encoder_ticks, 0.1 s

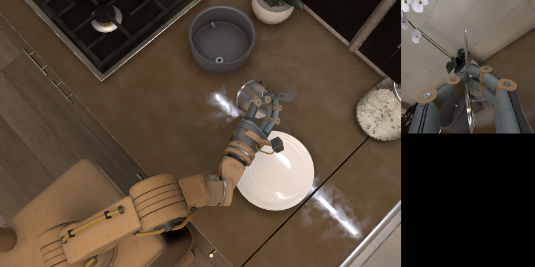R joints 20 48 110 117 83 -57, 555 -40 182, 96 28 -4, 17 -70 -69, 0, tips 0 -6 121, 10 5 123, -10 5 123. Torso joints 518. Camera 238 -154 985, 19 20 -96, 73 -69 0
2281,2590,3302,3376,2995,1405,0,0,-6,121,10,5,123,-10,5,123,518

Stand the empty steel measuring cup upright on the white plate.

2378,2608,3272,3287,2961,1602,0,0,14,110,10,-12,114,-10,-11,114,518
